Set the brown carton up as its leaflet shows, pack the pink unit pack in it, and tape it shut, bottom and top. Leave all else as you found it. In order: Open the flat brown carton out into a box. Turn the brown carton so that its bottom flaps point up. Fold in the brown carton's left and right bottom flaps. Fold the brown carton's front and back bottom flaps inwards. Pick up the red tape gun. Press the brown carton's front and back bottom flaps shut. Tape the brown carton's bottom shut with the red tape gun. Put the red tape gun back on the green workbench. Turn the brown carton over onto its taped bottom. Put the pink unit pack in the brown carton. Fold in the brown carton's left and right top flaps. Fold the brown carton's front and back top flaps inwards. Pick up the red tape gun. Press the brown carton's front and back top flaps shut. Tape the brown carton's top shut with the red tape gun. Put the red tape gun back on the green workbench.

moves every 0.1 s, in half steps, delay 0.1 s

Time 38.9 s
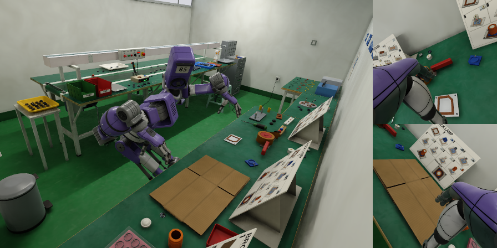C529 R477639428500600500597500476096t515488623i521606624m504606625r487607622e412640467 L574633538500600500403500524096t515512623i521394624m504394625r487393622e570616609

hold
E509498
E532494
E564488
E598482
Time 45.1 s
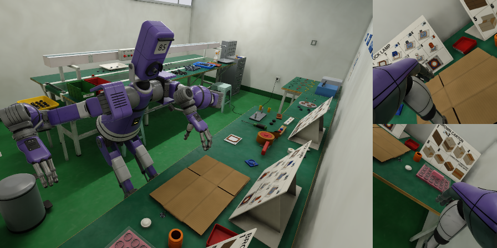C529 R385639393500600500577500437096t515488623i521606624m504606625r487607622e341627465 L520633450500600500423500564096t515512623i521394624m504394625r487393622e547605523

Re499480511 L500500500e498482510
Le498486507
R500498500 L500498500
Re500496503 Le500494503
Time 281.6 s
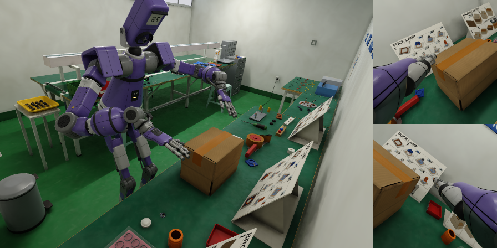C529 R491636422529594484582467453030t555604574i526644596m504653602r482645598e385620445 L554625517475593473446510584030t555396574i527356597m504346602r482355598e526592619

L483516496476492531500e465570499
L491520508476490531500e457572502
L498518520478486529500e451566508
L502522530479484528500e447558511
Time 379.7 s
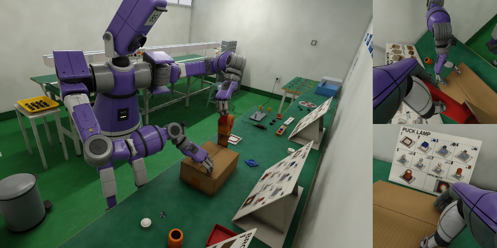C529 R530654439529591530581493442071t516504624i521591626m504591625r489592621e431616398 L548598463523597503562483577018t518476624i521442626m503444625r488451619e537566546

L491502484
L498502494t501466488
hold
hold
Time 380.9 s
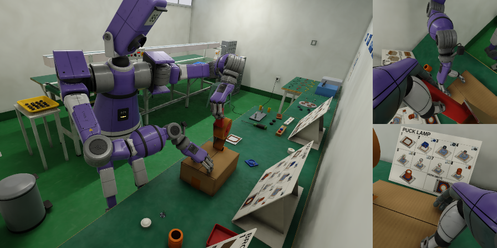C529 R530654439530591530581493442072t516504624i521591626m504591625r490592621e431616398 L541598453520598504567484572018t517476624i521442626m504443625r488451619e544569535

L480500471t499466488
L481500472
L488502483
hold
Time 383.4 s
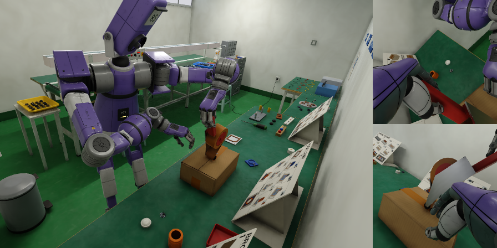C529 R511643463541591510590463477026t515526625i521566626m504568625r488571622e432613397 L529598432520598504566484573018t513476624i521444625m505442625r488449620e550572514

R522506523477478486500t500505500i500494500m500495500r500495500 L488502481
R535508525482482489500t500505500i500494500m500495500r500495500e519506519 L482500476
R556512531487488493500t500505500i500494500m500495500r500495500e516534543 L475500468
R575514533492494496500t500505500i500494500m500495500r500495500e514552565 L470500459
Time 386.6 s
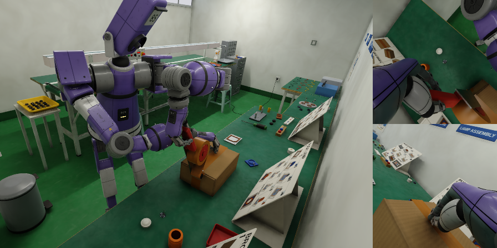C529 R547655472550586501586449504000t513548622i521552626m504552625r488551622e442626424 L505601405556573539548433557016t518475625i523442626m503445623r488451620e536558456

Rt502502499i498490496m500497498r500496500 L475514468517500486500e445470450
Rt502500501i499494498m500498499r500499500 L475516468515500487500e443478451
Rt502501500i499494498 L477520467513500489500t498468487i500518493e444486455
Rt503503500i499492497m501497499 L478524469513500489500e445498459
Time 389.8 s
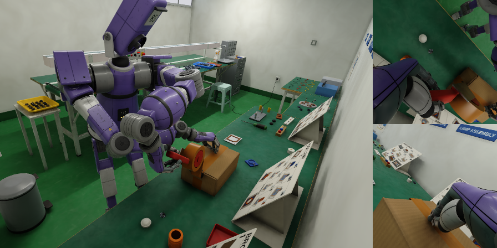C529 R547655472551586501586449504000t512548621i521550625m503553626r488551622e442626424 L498614395571535561524407526018t517472624i520438626m504440625r488451620e507560431

Rt503502500i499495498 L507506508e493520498
Ri499494498r500498500 L505514509t495471489i498521493m500516493e492526496
Rt503500501i499495498m500497499 L504518507e493526498
Ri499496498r500501500 L506526506e490532495
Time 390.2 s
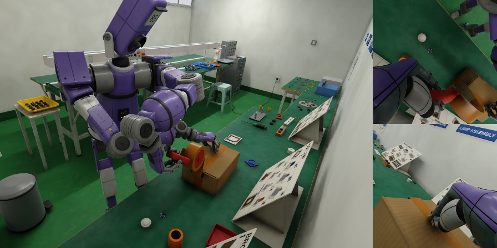C529 R547655472551586501586449504000t513548622i522550625m504553626r488550622e442626424 L498615395572535560524406526018t517472624i523438626m504440625r488451620e508563431

Rt503500500 L506526506e491530497
Ri499496498 L504526507
Rt503501500i499495498 L504526507
Rt504505499i499491497m501495498r500496500 L506524506
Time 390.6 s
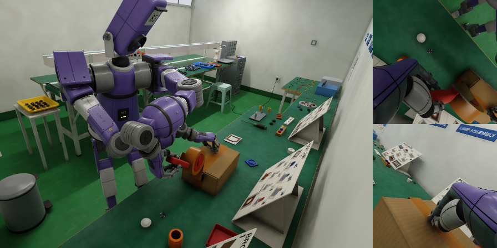C529 R547655472551586501586449504000t512548622i522550626m503553626r488551622e442626424 L498621395572534561523406525018t516472624i522437627m503440625r488451620e508569431

Rt503500500i499493497m501497498 L506524506510498493500
Rt503498501i499498499r500501500 L504516507
Rt503500500i498493497r500499500
L507500508t494471489i498522492
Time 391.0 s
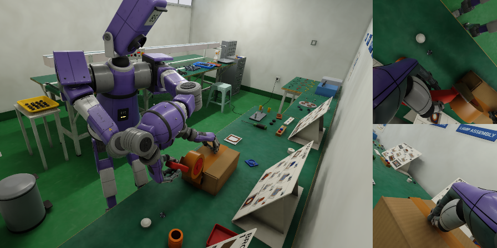C529 R547655472551586501586449504000t513549621i522551626m504553626r488548622e442626424 L498625395572534561523406525018t516472624i522437627m503440625r488451620e507571431

Rt503501500i499494497m500496498r500501500
Rt503500501i499493498r500501500 L506496505508498493500
Ri499491497r500499500 L502476493500498500500e499480503
L498452482490500509500e504452505
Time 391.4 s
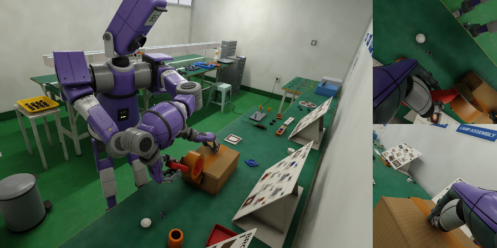C529 R547655472551586501586449504000t513549621i521552626m503553626r488549622e442626424 L498625395572534561523406525018t516472624i523437627m503440625r488451620e507571431

Rt503500500i499494497r500502500 L501428477485500513500i497524490e509424514
L505412477483500514500e512422519
L515404487483500514500t499470489i495520492r500501500e529436531
Rt504503499i499494497 L525398499482500516500t502469489i492515494e542444541
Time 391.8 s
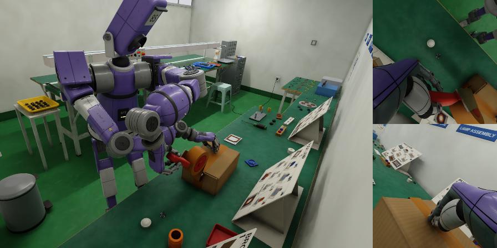C529 R547655472551586501586449504000t512549622i521550625m503553626r487550622e442626424 L498612391568548556532413537017t510474624i528443625m503440626r488451620e510558434

Rt504504499m501495498 L532402515480498517500t504469489m502516492e558450557
Rt504505498i499493497 L539400530476498518500t505470489i494518492e569452573
Rt504506498 L543406543477500520500e572460584
Rt504504499i499491497r500496500 L541412544478500517500
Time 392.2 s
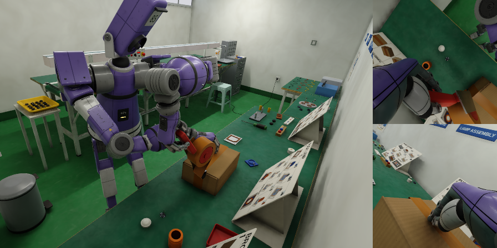C529 R547655472551586502586449504000t512549621i521550625m504553626r487551622e442626424 L504592393559566545544426551017t510473624i522442626m506440626r488451620e523547445

Rt503501500i499497498m500496498r500500499 L525448528488500510500t505469489i500519492m499515493r500501500
Ri499495498r500497499
Rt503500500i499493497r500498500 L500498500t506469489
hold
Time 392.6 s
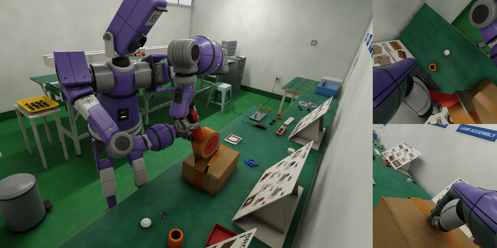C529 R547655472550586501586450504000t512549621i522550625m503553626r487549621e442626424 L509581399553576537550437559017t511474624i519442626m505441625r488452620e531543456

R497502497 L502496499500498500500
R477474493501504502500 L516486497495490506500
R456440487502506499500i498496498r500504500 L531478499492482513500
R435426480501510497500t503503500e471502461 L540474508490480514500t506469488i501520491r500499500
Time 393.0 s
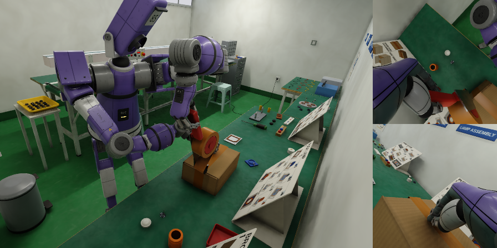C529 R545654472550587501587450503000t512548622i522549625m503552626r487547622e441626422 L510580399550578537550439561017t512474624i519442626m505441625r488452620e532543457

R425434473499516496500t503504499i499495498e464508465 L545478517489484512500
R415442468499522496500t504505499i499494498m501496498e456516472 L551480528488490510500
R411450463501524496500t504506498i499493497e452522480 L555484535488494508500i495518492r500501500
R413460458501524496500t504507498i499492497m501495498e452520481 L557488543490494507500
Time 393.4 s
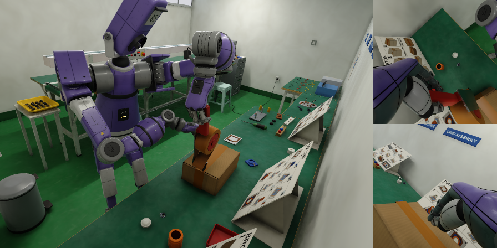C529 R530639466552585496585447494000t512548622i522550625m503553626r487551622e433628415 L519576402538586535548450572017t514474624i525443626m505441625r488451620e538544466

R416468453499524496500t504508497m501495497e451518484 L562490552490492507500
R423478449499524496500i498491496m501494497e450514482 L568492565490492507500
R429486447499524496500t504508496e450512480 L573494573489492505500i502521491r500498501
R433490446499522498500t504510496i498490496e448510481 L575496579489492505500
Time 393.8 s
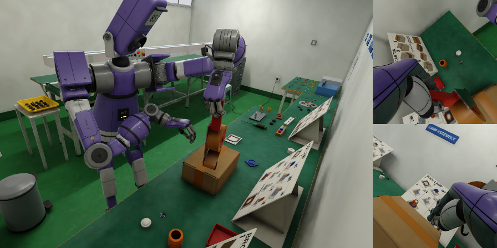C529 R513632456554583487581444480000t513549622i522550625m504553626r487551622e423632411 L532574412531591528547460579017t515474624i518441626m505442625r488453620e546548483

R435492445497520499500t505511495i499490496m501493497e448508481 L576494583490492507500
R443494453497518499500t505512494i499489495m501493496e453506483 L574496584490490507500i493516493r500501500
R456498461499514498500t505513494i499489495m500492496e462504487 L571498585491490505500t505467488
R470498472499510498500t505514494i499488495e472500490 L569498585492490502500
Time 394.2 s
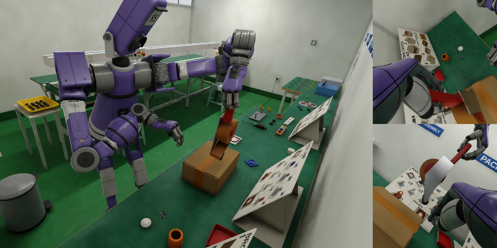C529 R500630445553582479576443470000t512549621i521549625m504553626r487551622e412634407 L548574430525595521543470585017t514475624i528444625m505442625r488451621e550554504

R476500478499508498500t505515493e479500492 L569500587493490504500i495518492r500499500
R479500481499508498500t505516493i497489495m501492496 L570500589493488504500
R482500483t504514494i496491496 L567502588492488502500
R484500484500506500500t505514493i498490495 L568502590492488502500
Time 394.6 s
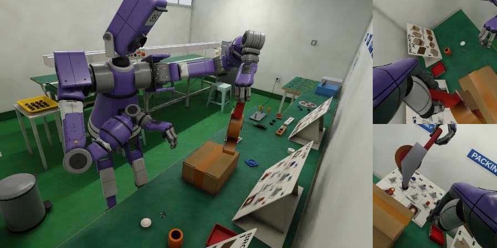C529 R495630439553581475573441465000t513550621i522547625m503553626r487551622e407634405 L562574448520597516538477590017t516474624i522442626m505443625r488451621e548560521

R488500487 L565506588494488502500m500512494r500501499
R491500492i499490495 L567510588494486502500
R494500495498502501500t505518491i497490495m502490495 L567512588492486502500
R497500497t505520489i497488494 L564514585492486502500
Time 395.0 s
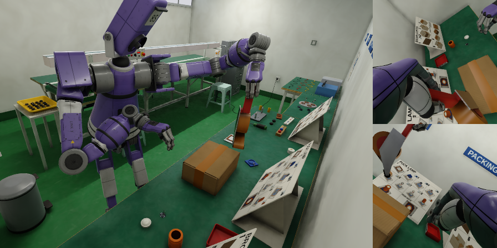C529 R492630436552581474572442463000t513551621i523546624m503553626r487551622e404634404 L576576467517598512529484594016t517474624i521442626m505444625r488452620e544564533

R497500497t506521488i498487493m502489494 L561514581494486502500
L537508551
Rt507522488i499486493 L512500517500496500500
Ri498487493
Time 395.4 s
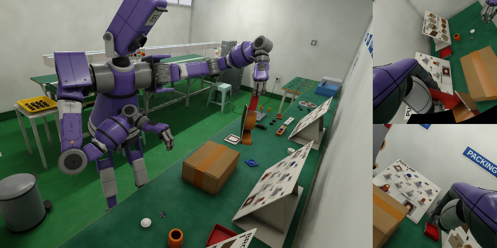C529 R492630436552581473572441463000t512551621i521545623m504553626r487551622e403634404 L588579483514599508521489597016t517474624i521442626m505444625r488452620e541567540

Lt501469488m500511494
Ri498487493
L500498500
B499502500
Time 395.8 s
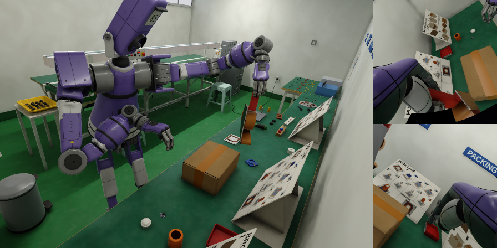C529 R492630436552581473572441463000t512551621i521545623m504554626r487551622e403634404 L588579482514599508521489597016t516474624i521442626m504443625r488452620e541567540

L500498500500500500500 B498506500
B495512500
L501498504 B493518500
B491525500
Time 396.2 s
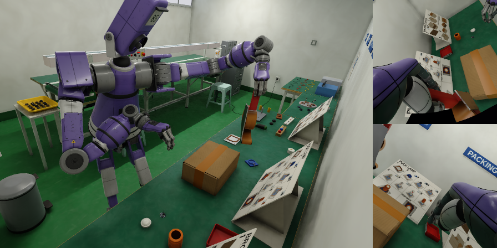C529 R493630437552581473572441463000t512551621i521545623m504554626r487551622e405634406 L589579484514599508521489597016t516474624i521442626m504443625r488452620e542567542

B489529500
B487532500
B487535500
B486536500
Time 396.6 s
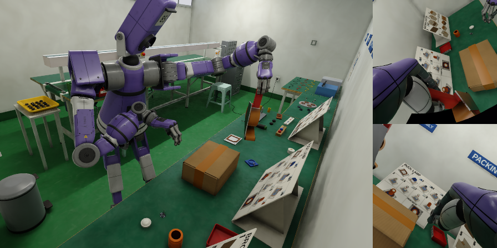C529 R501630448552581473572441463000t512551621i521545623m504554626r487551622e412634416 L597579495514599508521489597016t516474624i521442626m504443625r488452620e550567552

Lt500469489 B487536500
B487535500
B488532499
B489527499
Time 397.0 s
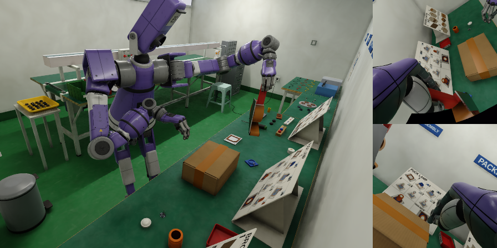C529 R510630461552581473572441463000t512551621i521545623m504554626r487551622e422634429 L606579508514599508521489597016t515474624i521442626m504443625r488452620e559567565

B491522500
B493517500
B496511500
L497498497500500500500
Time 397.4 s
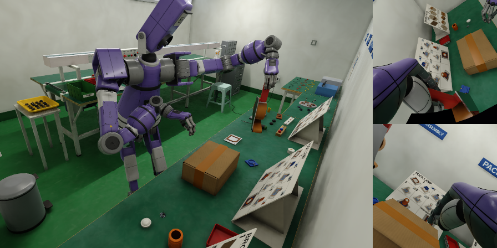C529 R517630470552581473572441463000t512551621i521545623m504554626r487551622e428634438 L613579517514599508521489597016t515474624i521442626m504443625r488452620e566567574

hold
L497496497
hold
hold
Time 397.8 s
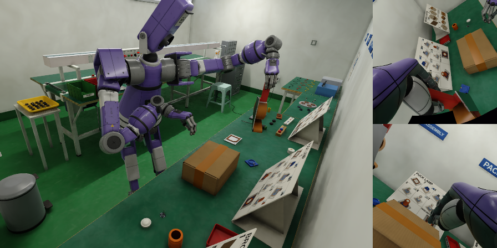C529 R517630471552581473572441463000t512551621i521545623m504554626r487551622e429634439 L613579517514599508521489597016t515474624i521442626m504443625r488452620e566567575

hold
hold
hold
L522520518499488496500
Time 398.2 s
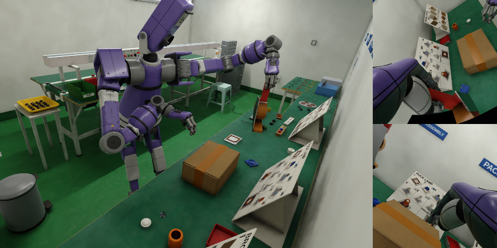C529 R517630471552581473572441463000t512551621i521545623m504554626r487551622e429634439 L613579517514599508521490597016t515474624i521442626m504443625r488452620e566567575

L546544538496474495500
L557556549496468495500
L557556547496468493500
L556554543496470493500
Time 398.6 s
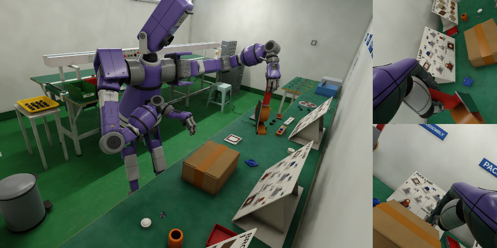C529 R517630471552581473572441463000t512551621i521545623m504554626r487551622e429634439 L621587524515599508506491599016t515474624i521442626m504443625r488452620e564569579

L551550543496472493500
L534532529496480495500
hold
L500498500
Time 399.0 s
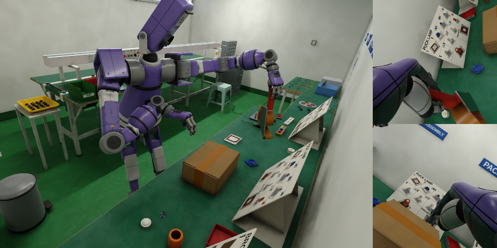C529 R517630471552581473572441463000t512551621i521545623m504554626r487551622e429634439 L631597532518598508487494599016t515474624i521442626m504443625r488452620e560570584

hold
L501498502499498498500
L512502513501486496500
L523508526502472493500
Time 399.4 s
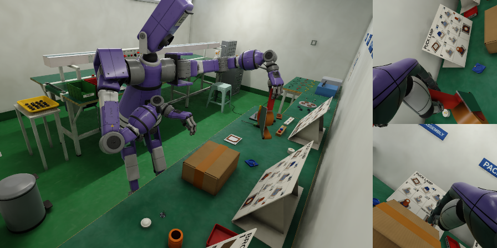C529 R517630471552581473572441463000t512551621i521545623m504554626r487551622e429634439 L631598532518598508486495599016t515474624i521442626m504443625r488452620e560570584

L529512533502464493500
L530512535500462492500
L532510534500462492500e488508514
L532510534501464491500
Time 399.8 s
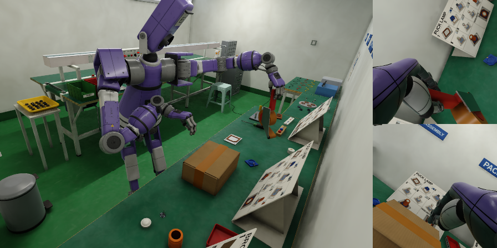C529 R517630471552581473572441463000t512551621i521545623m504554626r487551622e429634439 L637600538520597513462496593016t515474624i521442626m504443625r488452620e558570587

L531510532503464491500
L529514533503464491500
L528512529503464491500
L529512525506464492500
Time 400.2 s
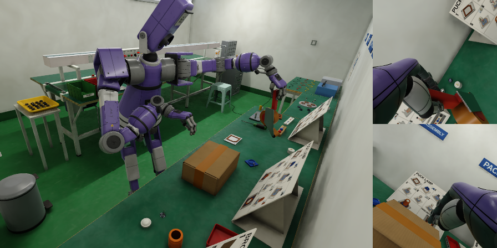C529 R517630471552581473572441463000t512551621i521545623m504554626r487551622e428633439 L644603546522596519439498579016t514474624i521442626m504443625r488452620e556571589

L528512523506464492500
L528514523508464491500
L526516523508466493500
L526518521508466493500
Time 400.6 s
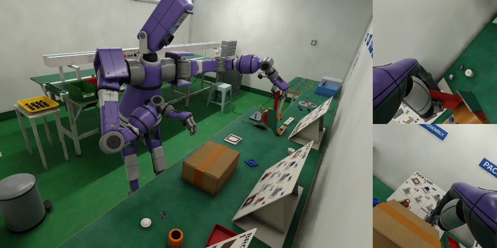C529 R517630471552581473572441463000t512551621i521545623m504554626r487551622e428633439 L650606552520594529420499560016t515474624i521442626m504443625r488451620e557570588

L519522515506472494500
L513528507505480494500
L504536501503488497500
L498540492
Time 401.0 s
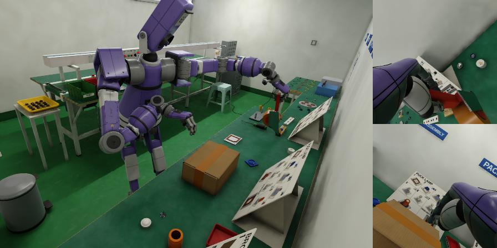C529 R517630471552581473572441463000t512551621i521545623m504554626r487551622e429633439 L654612555517592536410500543016t515474624i521442626m504443625r488451620e559570585

L490540480
L484538469500500500500
L478532457498500501500
L473528448496500501500
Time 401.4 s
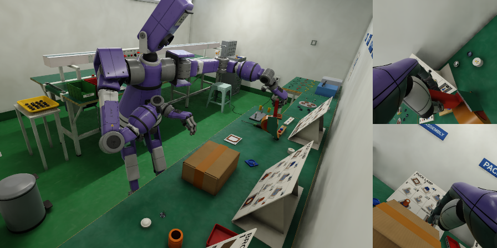C529 R517630471552581473572441463000t512551621i521545623m504554626r487551622e429633439 L653621552517591537409500541016t515474624i521442626m504443625r488451620e560570585

L470530444495500504500
L472534444494500506500
L473538448494500506500
L473544448492500507500t499468488m501510496
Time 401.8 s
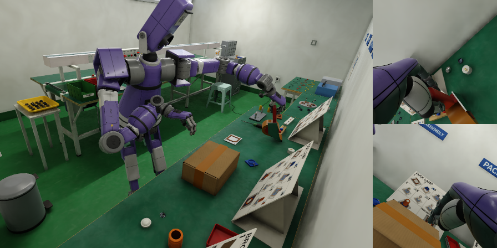C529 R517630471552581473572441463000t512551621i521545623m504554626r487551622e428633439 L647627540516593534409501541017t517475624i520442626m504444624r488452620e561570583

L474550451490500507500
L478556457490500509500
L482562462491500511500
L483566466491500511500
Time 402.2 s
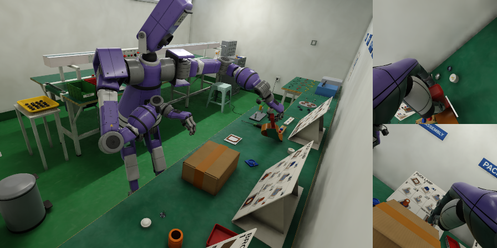C529 R517630471552581473572441463000t512551621i521545623m504554626r487551622e428633439 L641635528515595527409503541017t517475624i520442625m504443624r488452620e563571580

L485570473491498511500t497467488
L486576477491498511500r500497502
L491574484491498511500t500466488i499519492m500510497
L491568486491498511500
